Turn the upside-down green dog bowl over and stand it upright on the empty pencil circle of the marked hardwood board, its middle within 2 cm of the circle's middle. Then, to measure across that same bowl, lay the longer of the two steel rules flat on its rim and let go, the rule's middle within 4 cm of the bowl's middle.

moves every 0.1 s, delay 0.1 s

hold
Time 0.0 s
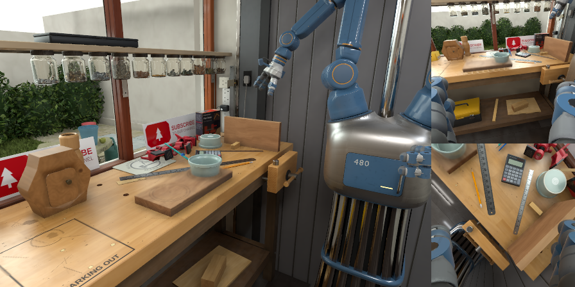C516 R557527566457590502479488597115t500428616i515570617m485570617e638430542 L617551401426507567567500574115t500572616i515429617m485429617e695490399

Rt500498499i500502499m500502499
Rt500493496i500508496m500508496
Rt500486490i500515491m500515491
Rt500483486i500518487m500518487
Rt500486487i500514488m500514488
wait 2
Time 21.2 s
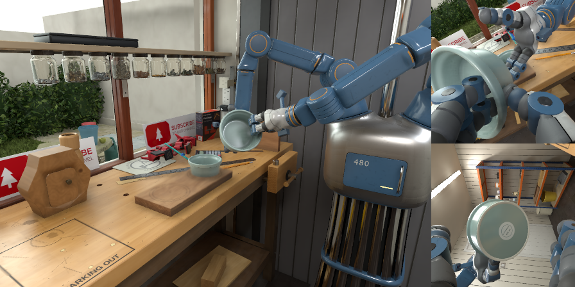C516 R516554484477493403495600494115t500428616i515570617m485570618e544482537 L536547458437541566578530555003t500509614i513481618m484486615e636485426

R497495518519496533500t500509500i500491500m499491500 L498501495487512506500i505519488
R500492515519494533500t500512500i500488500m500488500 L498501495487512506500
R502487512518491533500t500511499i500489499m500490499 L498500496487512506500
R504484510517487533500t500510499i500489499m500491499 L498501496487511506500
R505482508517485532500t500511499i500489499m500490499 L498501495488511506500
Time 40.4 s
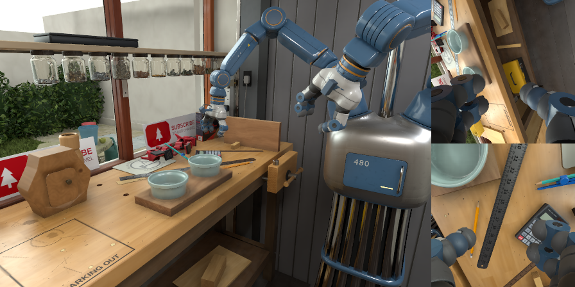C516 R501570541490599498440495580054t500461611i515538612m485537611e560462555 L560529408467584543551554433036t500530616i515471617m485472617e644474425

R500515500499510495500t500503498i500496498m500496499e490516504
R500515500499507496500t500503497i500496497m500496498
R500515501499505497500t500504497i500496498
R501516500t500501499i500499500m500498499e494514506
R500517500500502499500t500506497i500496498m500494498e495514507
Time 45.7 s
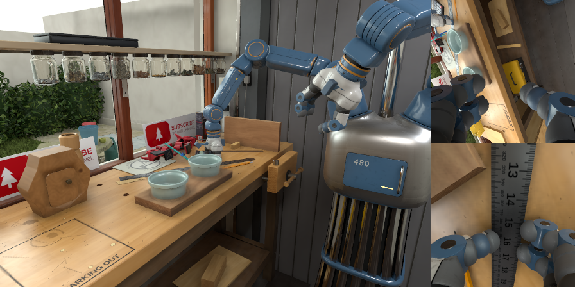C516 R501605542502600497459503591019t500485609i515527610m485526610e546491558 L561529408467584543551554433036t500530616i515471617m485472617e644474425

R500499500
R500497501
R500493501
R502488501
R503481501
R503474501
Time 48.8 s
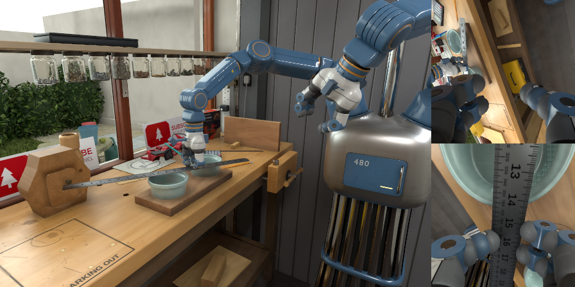C516 R485582473499600496455504589019t500485609i514527610m484526610e540495518 L560529408467584543551554433036t500530616i515471617m485472617e644473425

hold
hold
R501502500500499500500
R501504500500498500500
R501506499500498500500
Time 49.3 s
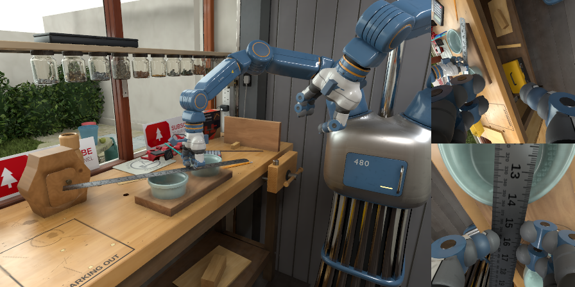C516 R485583473500600496454504589019t500485609i514527610m484526610e540495518 L560529408467584543551554433036t500530616i515471617m485472617e644473425

R501508499500498500500
R501506500
R500503500500500500500
R500502502t500502497
R500502503t500497499i501495499m501495499
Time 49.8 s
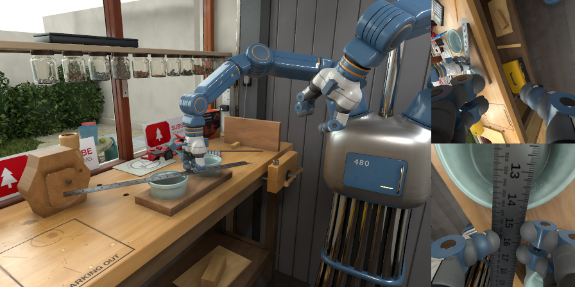C516 R485586472500600496453504588019t500485609i515527610m484526610e540498517 L561529408467584543551554433036t500530616i515471617m485472617e644473425

R501503505t500490499i501497499m500498499
R502503506t500493499i500495499m500496499
R504502506t500488499i500502499m500502499
R505501506t500492500i500500499m500500499
R505501504t500488500i500505500m500505500
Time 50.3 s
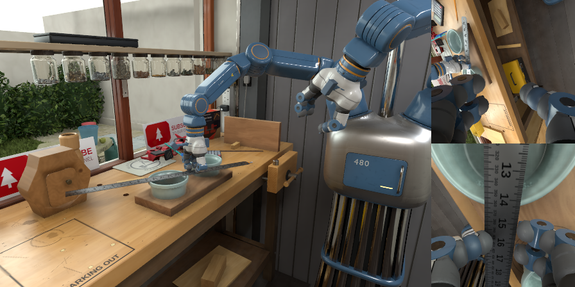C516 R486586475500600496453504588025t500476607i515524609m485524609e540497519 L560529408467584543551554433036t500530616i515471617m485472617e644473425

R505501503i500503500m500503500
R504500502t500488500i500507500m500507500
R503499500i500505500m500505500
R502498499t500491500i500507500m500507500
R501498498
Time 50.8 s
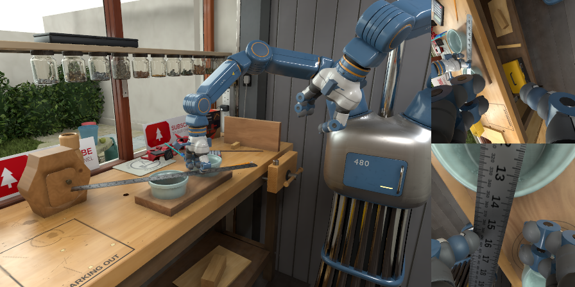C516 R487586476500600496453504588044t500463607i515530609m485530609e540495521 L560529408467584543551554433036t500530616i515471617m485472617e644473425

R501498498t500501501i500503500
R502498498t500504501
Rt500505501
hold
hold
R500496500
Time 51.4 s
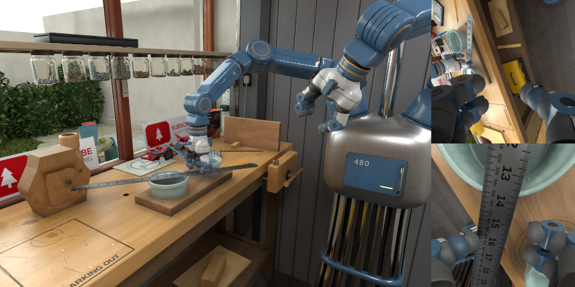C516 R488586475500600496453504588047t500464608i515533609m485534609e540494520 L560529408467584543551554433036t500530616i515471617m485472617e644473425

R500491500t500501500
R501484501
R502479504500501501500
R504475509499502504500
R507472515498504507500e513460516
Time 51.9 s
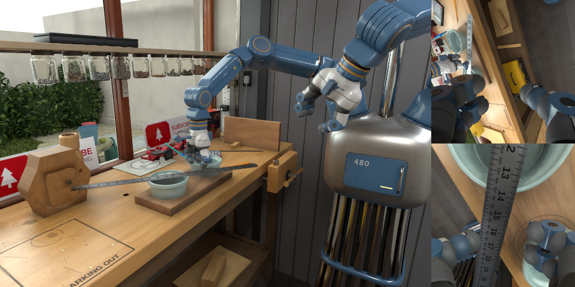C516 R488579475500600496453503588046t500465608i515533609m485534609e541489522 L560529408467584543551554433036t500530616i515471617m485472617e644473425

R510470523497506509500
R513470528497508511500
R515472531497509513500
R516473533496509514500
R516473533496509515500
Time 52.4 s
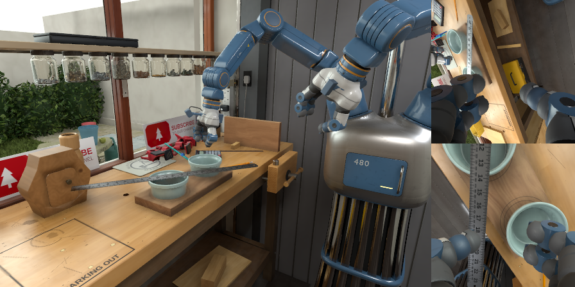C516 R494564488479598492464500593046t500465608i515533609m485534609e553464532 L560529408467584543551554433036t500530616i515471617m485472617e644474425

R516474533497509514500
R514477528497508512500
R511482522497507509500
R507488516498505506500
R504492511499503504500
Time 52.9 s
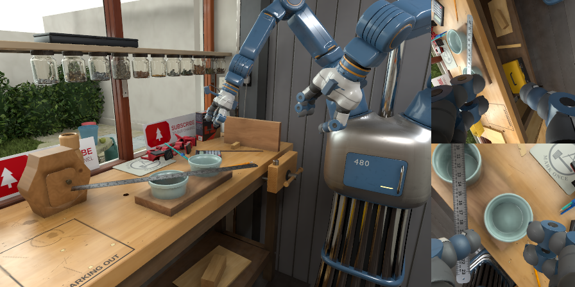C516 R502550504455589491479500598046t500465608i515533609m485534609e571445536 L561529408467584543551554433036t500530616i515471617m485472617e644474425

R502496505
R501499502500501501500
hold
hold
hold
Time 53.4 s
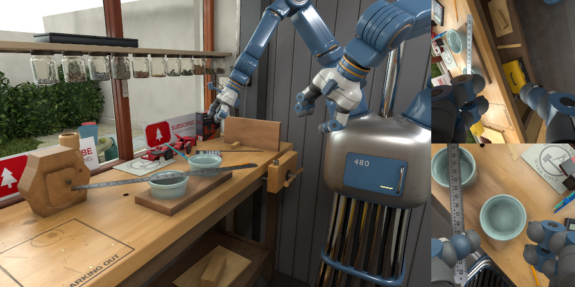C516 R503548507451587491483500598046t500465608i515533609m485534609e574443537 L560529408467584543551554433036t500530616i515471617m485472617e644473425

hold
hold
hold
hold
hold
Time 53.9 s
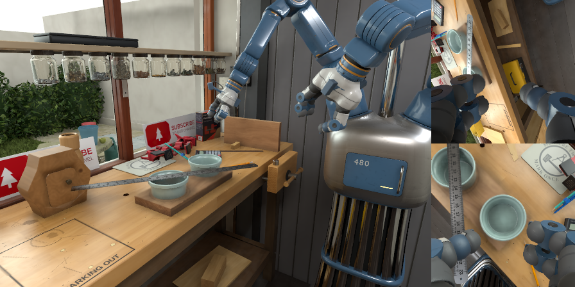C516 R503548507451587491482500598046t500465608i515533609m485534609e574443537 L560529408467584543551554433036t500530616i515471617m485472617e644473425

hold
hold
hold
hold
hold
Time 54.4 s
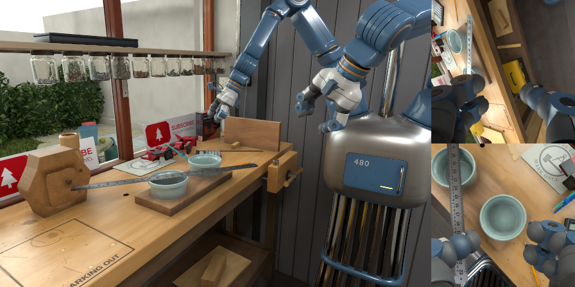C516 R503548507451587491482500598046t500465608i515533609m485534609e574443537 L560529408467584543551554433036t500530616i515471617m485472617e644473425

done
